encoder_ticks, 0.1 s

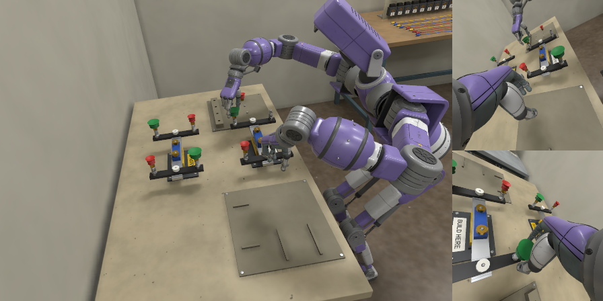R joints 136 54 -93 92 106 -61 -14, 580 -188 144, 0 -1 -100, 64 77 0, 38, tips 15 11 124, 15 83 125, 7 43 68, -10 40 61. L joints 135 65 -81 94 118 -80 -35, 506 247 196, 0 0 -100, -38 93 0, 42, tips 15 -18 124, 24 -75 126, 6 -75 125, -10 -40 66. Torso joints 344. Base. Camera 706 982 825, -5 -80 -60, -99 13 -9
3591,2665,988,3094,3253,1350,1892,38,15,11,124,15,83,125,7,43,68,-10,40,61,3580,2786,1128,3121,3395,1142,1649,42,15,-18,124,24,-75,126,6,-75,125,-10,-40,66,344,0,0,2048

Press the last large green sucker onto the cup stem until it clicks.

3592,2665,989,3094,3253,1349,1892,39,15,10,124,15,84,125,7,43,73,-10,40,65,3580,2786,1128,3121,3395,1142,1649,42,15,-19,124,24,-75,126,6,-75,125,-10,-40,66,344,0,0,2048
